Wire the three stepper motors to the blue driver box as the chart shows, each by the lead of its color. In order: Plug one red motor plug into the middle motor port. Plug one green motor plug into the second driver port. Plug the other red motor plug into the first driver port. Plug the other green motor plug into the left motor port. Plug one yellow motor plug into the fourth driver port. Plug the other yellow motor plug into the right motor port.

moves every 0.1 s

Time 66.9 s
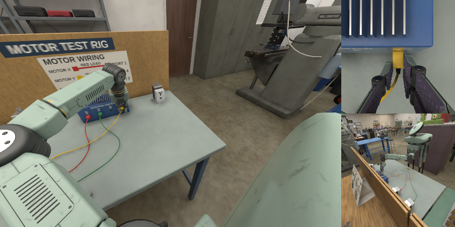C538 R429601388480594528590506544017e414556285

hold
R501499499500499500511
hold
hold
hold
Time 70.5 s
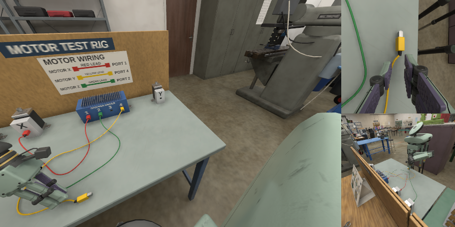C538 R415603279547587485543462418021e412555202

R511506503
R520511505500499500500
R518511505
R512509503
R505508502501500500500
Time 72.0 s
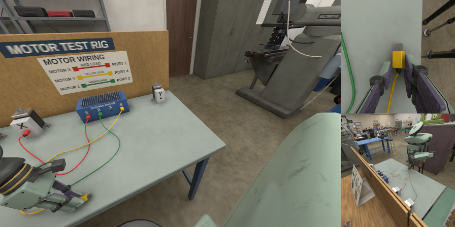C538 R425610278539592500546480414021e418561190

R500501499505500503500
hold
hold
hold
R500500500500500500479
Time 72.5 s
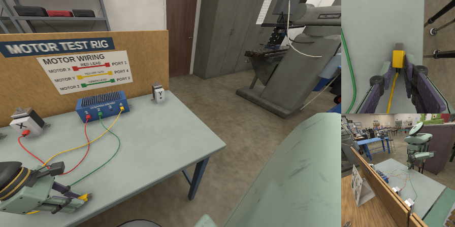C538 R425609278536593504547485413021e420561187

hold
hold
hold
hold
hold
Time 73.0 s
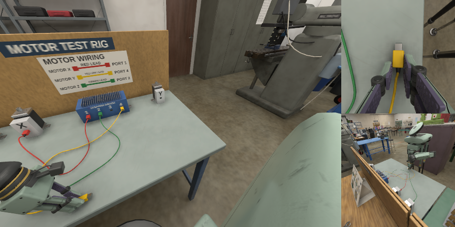C538 R425609278537593504547485413018e420561187

hold
hold
R500497500
R500492500
R500481500
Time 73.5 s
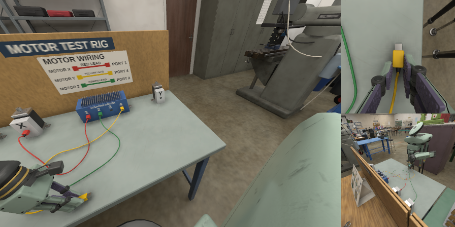C538 R425608278536593504547485413017e420560187

R500467500
R500469500
R500485500
R501497500500500499500
hold
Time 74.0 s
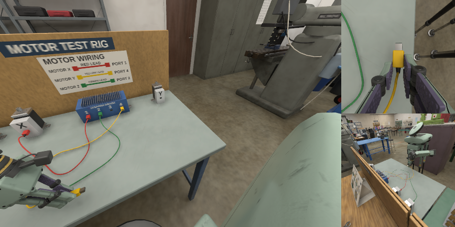C538 R425597278537593504547485413017e421556188

R500500500
hold
R501499504500498502500
R505497512500496506500
R510494520501494511500
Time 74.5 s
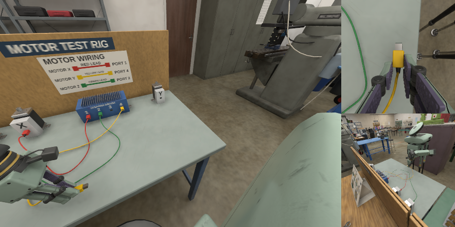C538 R426596281531595506551488415017e421554189

R513492527502491514500e499481512
R515491531503489514500e491491519
R517492534504487513500e485497525
R519493538505486512500e483497531
R521493540506486512500e483494538
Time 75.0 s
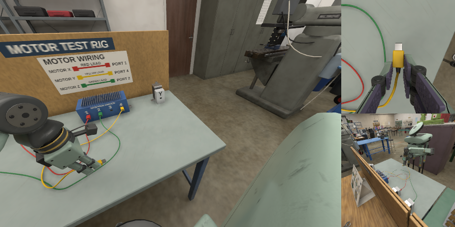C538 R435592300503599515570509429017e416548201

R524494543508485510500e480498546
R525496545509485507500e479503553
R527498548510485504500e483502558
R528499548510485501500e488502558
R529498547510485498500e491505559
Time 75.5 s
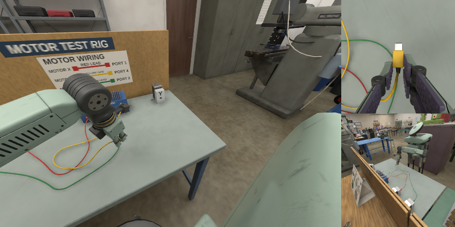C538 R450590325488595529585525454017e407547231

R529499548509485495500e495505558
R528500547508486493500e500507556
R528500547506486492500e503509556
R529499547505486491500e510502554
R529500548503486491500e515495550
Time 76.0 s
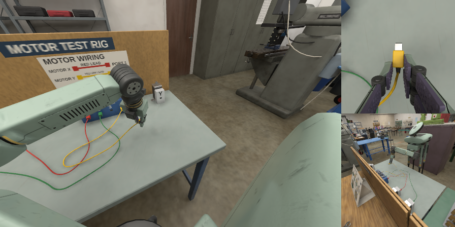C538 R466590351492593537597516481017e408549262

R528499547502486491500e516503551
R528499547501486491500e518511553
R528501547500486493500e524505550
R529500548499485495500e532497549
R527500547499484497500
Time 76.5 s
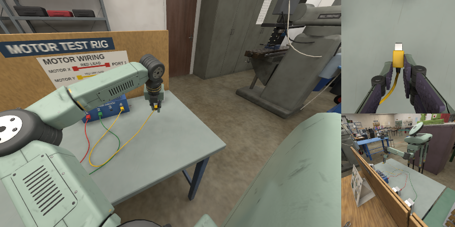C538 R482589377494594534600503508017e421550291

R526501548498484499500
R523504549498484501500
R519507550499483504500
R511511547499484506500
R501515538500487507500
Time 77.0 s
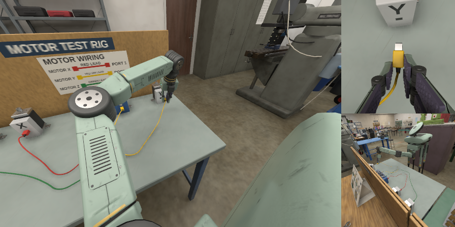C538 R492593402480594526592509537017e448548314

R495515528500490506500
R493513519500493505500
R494508510501496504500
R495504504
hold
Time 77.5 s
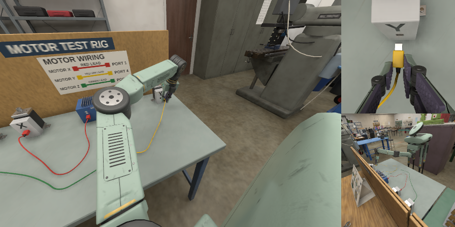C538 R490597410472593525588515546017e458551320

hold
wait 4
R499500500
hold
hold
hold
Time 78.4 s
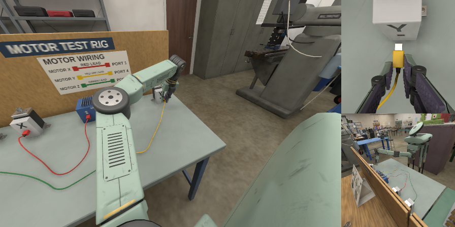C538 R490598410472593525588515546017e457551320

R499505503500499499500
R498509507
R498508508
R498504507
R498501505
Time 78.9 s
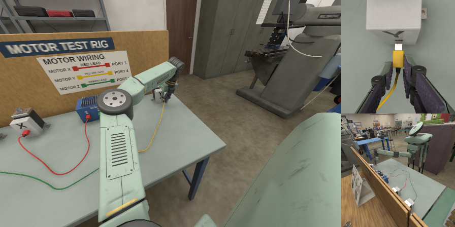C538 R489600413472593524587514546017e459553322

R497500505
R497500505
R498500504
hold
hold
hold
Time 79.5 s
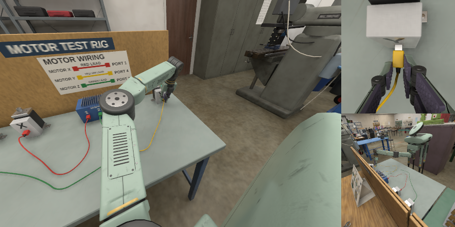C538 R488600415472593524588514546017e460554322

R498501502503502494500
R497501502505503489500
R496502504504503492500
R496503506
R496503507
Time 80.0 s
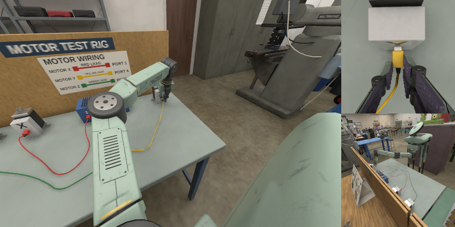C538 R487601415483594529590503543017e453555320

R496502507
R496502508
R495503509
R497502506
hold
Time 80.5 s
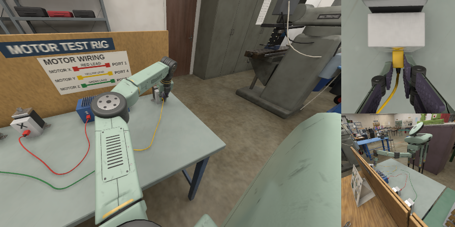C538 R487601417483594528590503543017e455555321

R497501505
R497500504
R499500501
R500500498
R501500498
hold
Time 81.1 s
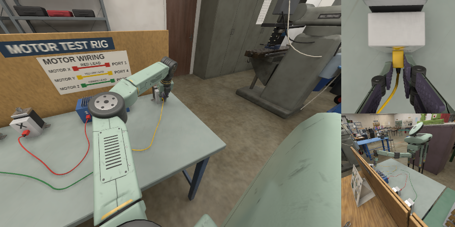C538 R487601416483594530590503543017e453555320

hold
R501499498500499499511
hold
R500500499
hold
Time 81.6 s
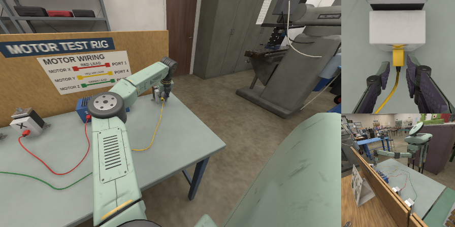C538 R487600416483594530590502544028e453555320

hold
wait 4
R501499500
hold
hold
hold
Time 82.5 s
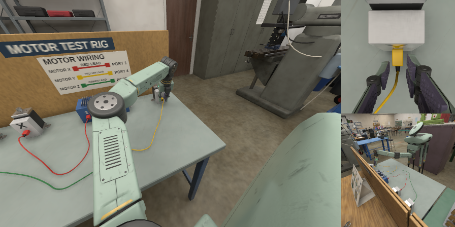C538 R487600416483594530590502544028e453555320

R503491494500500500540
R506481486500500500540
R509473477501501498540
R510470470503501495540
R509471465504501493540e471489478
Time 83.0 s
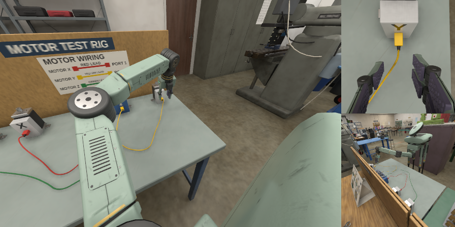C538 R491588405488593533590496543052e447548314

R509474463504502493540e471501482
R508476462503501494540e473504483
R507477462502501494540
R506480466502501495540
R506483470502501495537
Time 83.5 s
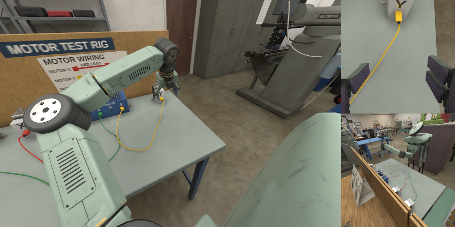C538 R495576385499592540590484540096e433547304

R504488479
R503492486500500498500
R501496493500500498500
R500499498
hold
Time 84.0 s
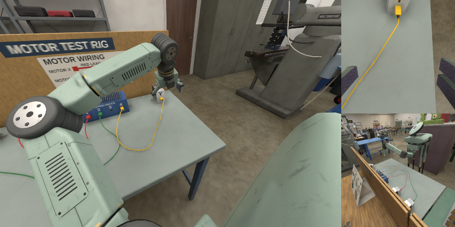C538 R496573380502591541590480540120e430546300

hold
hold
hold
hold
hold
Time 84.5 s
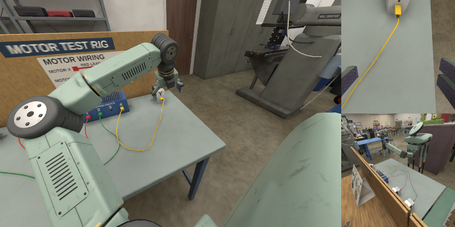C538 R496573380502591541590480540120e430546300

hold
hold
hold
hold
hold
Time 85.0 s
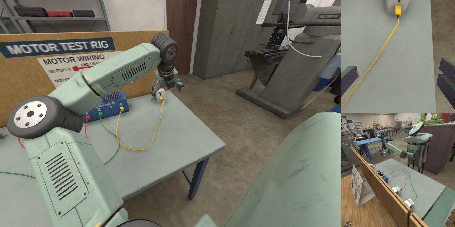C538 R496573380502591541590480540120e430546300

done
